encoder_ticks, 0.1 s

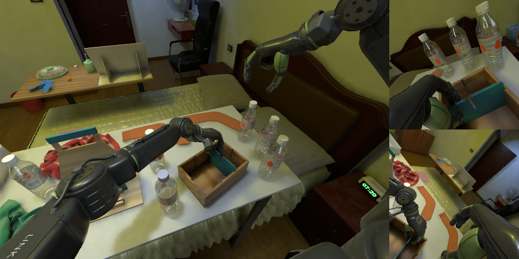R joints 83 77 -45 109 94 -83 11, 440 -343 1220, 12 6 -99, 91 39 13, 52, tips 15 12 124, 24 78 125, 6 82 125, -10 40 66, -22 39 60. L joints 70 -16 -85 42 93 -42 -19, 491 -263 898, -13 -18 -97, -36 93 -12, 21, tips 15 -28 124, 24 -64 126, 6 -63 125, -10 -42 58, -22 -41 53. Torso joints 461. Base. Camera 102 -33 1435, 69 -25 -68, -34 -94 0
2995,2924,1541,3292,3120,1102,2169,52,15,12,124,24,78,125,6,82,125,-10,40,66,-22,39,60,2845,1868,1082,2527,3108,1567,1829,21,15,-28,124,24,-64,126,6,-63,125,-10,-42,58,-22,-41,53,461,0,0,2048

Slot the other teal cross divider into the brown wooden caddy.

2995,2924,1541,3293,3120,1102,2170,33,15,22,124,24,67,125,7,69,125,-10,40,66,-21,39,61,2878,1903,1089,2596,3096,1545,1882,24,15,-27,124,24,-66,126,6,-66,125,-10,-41,62,-22,-40,56,461,0,0,2048
